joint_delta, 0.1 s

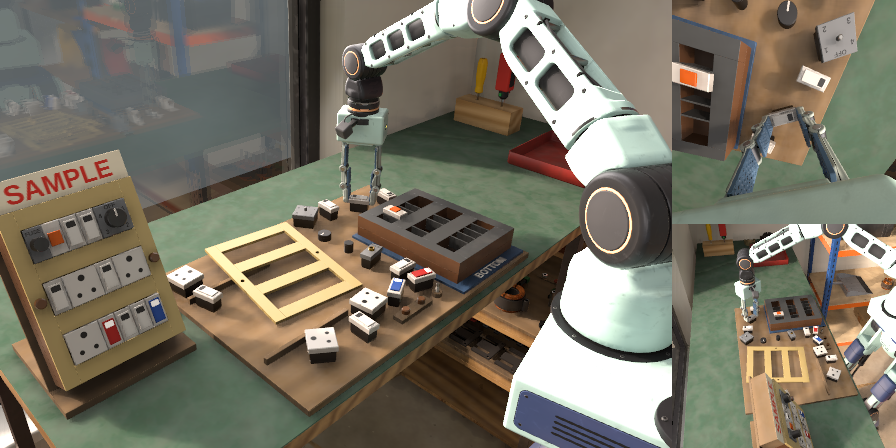R joints 40 58 21 64 -20 62 -129, 586 -309 54, 0 0 -100, 94 35 0, 43. Torso joints 385. Base. Camera -5 668 611, 48 -73 -49, -83 -56 2

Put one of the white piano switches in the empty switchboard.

R500496501500501504500492 B500500500
